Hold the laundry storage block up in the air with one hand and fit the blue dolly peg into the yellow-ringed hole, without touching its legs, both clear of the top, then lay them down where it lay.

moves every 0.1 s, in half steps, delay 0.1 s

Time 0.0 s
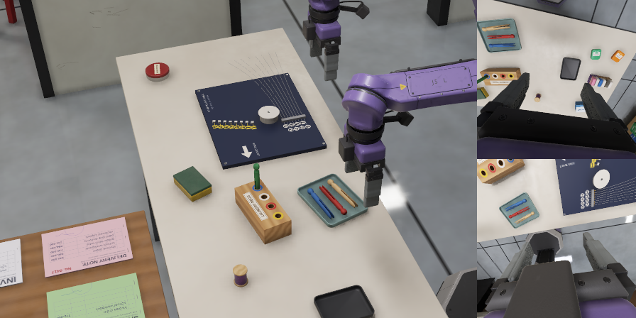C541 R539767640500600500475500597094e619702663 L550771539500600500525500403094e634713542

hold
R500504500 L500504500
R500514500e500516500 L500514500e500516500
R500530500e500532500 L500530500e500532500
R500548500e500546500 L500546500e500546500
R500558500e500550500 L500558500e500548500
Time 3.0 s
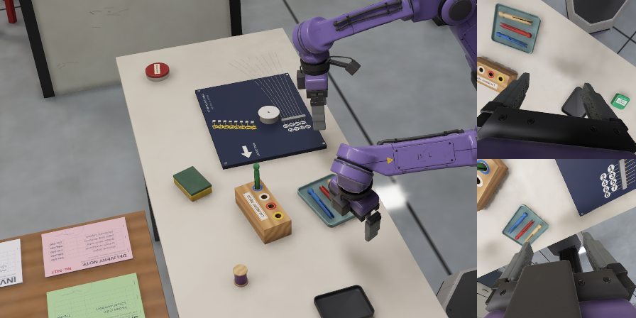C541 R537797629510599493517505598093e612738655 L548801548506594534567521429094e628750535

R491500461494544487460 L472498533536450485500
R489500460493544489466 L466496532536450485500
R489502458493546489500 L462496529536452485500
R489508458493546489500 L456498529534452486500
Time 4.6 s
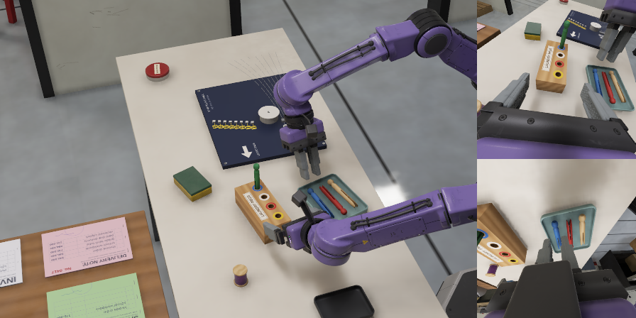C541 R530822605517593468589499545020e599751646 L513818564460548578589500545094e617771528

hold
hold
R503520494 L492514515
R506540487 L484530532
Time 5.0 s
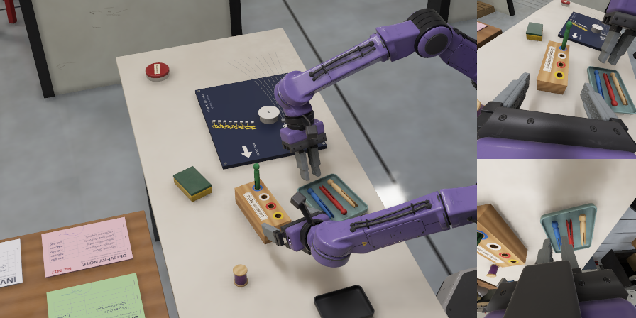C541 R530822605516593468590500545020e599751646 L513818565459547578589500546094e616771528

R508554483 L475546549
R508552483 L473550553498498502500
R508542485500500502500 L475548551
R507532489e500508484 L476544545
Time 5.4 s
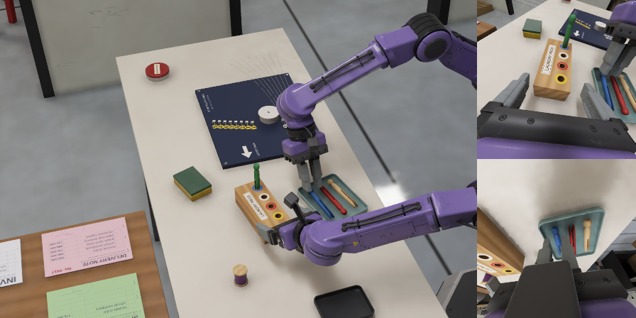C541 R532831602517593468590499545020e599752644 L509825572459547578589500546094e613778532

R505518493e502504488 L479538538
Re501502494 L484532530
L489518519
hold
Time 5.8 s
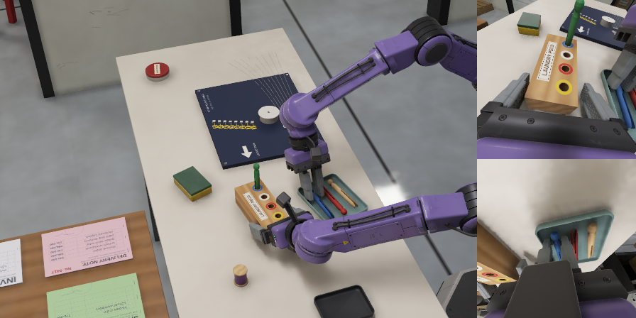C541 R532835601516593468590500545020e599753642 L505832579459547578588501547094e610787538

hold
hold
R500500500500500500480 L500500500502500500460
L500500500502500500460
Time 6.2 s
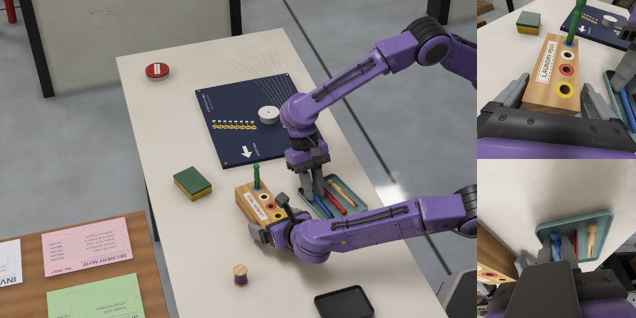C541 R533835601516593468590500545020e599753642 L505833580458547578588501547094e610789539

L502500500500500500460
L502500500500500500490
L500500500500500500490
L500500500500500500490
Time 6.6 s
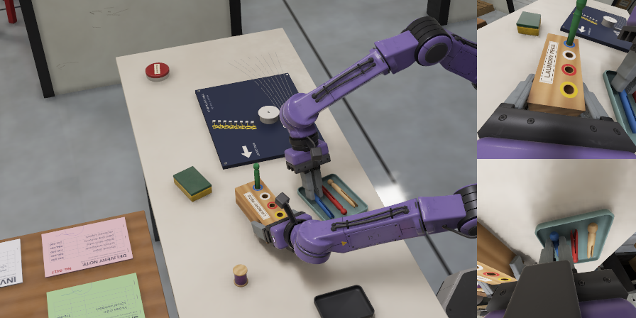C541 R533835601516593468590500545011e599753642 L505833580458547578588501547074e610789538

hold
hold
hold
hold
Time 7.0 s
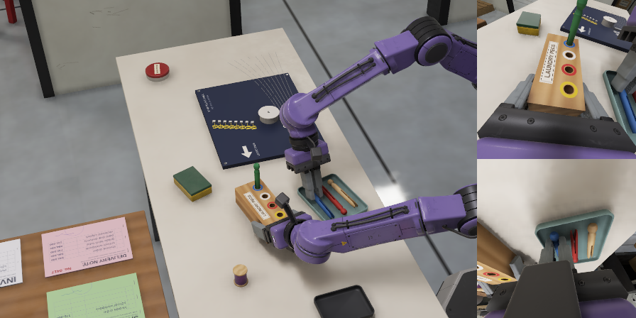C541 R533835601516593468590500545011e599753642 L505833580458547578588501547074e610789538

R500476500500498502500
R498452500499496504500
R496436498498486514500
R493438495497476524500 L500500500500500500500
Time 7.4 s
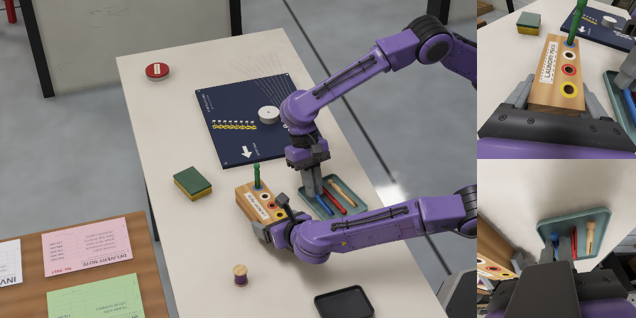C541 R532831601515593468589502546012e600752642 L505833580458547578588501547074e610789538

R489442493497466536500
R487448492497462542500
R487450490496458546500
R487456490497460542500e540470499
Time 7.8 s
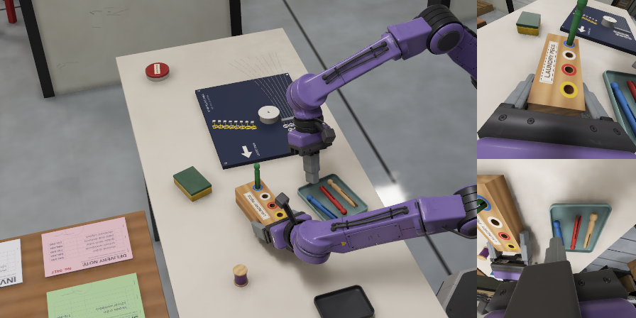C541 R530819599500594467574522563000e608744643 L505833580458547578588501547074e610789539

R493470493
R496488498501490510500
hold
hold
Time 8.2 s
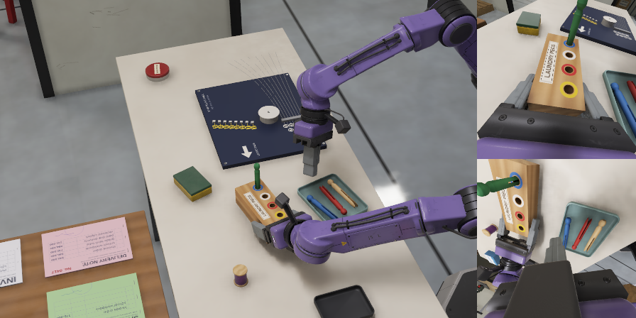C541 R529814598491593465560533573000e611742643 L505833580458547578588501547074e610789539

hold
R507508495491504491519
R511516491482508482500
R515522490475510475500
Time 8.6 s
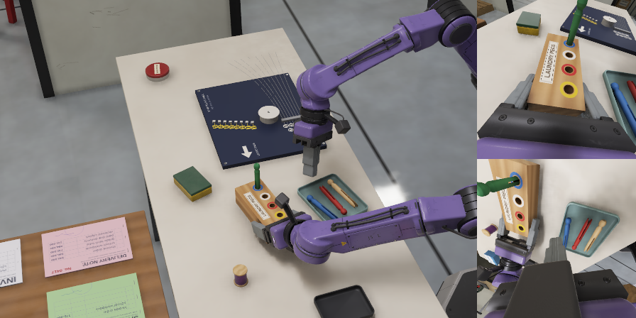C541 R529815598492593465561533572012e611742643 L505833580458547578588501547074e610789539

R515522490473510472500
R518522488473510472500
R516520488473510472500
R516522488473510472500
